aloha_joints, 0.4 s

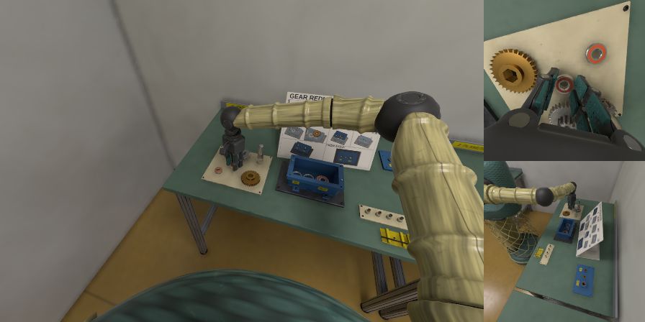R joints 97 7 71 90 97 72 -66, 704 192 40, 1 -1 -100, 56 83 0, 32. Torso joints 675. Base. Camera 130 19 666, 68 16 -72, 24 -97 0
[1.690, 0.127, 1.242, 1.568, 1.686, 1.263, -1.145, 0.29, 0.675, 0.000, 0.000, 0.000]

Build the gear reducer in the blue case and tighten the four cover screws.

[1.763, 0.255, 1.257, 1.675, 1.731, 1.295, -0.963, 0.20, 0.674, 0.000, 0.000, 0.000]
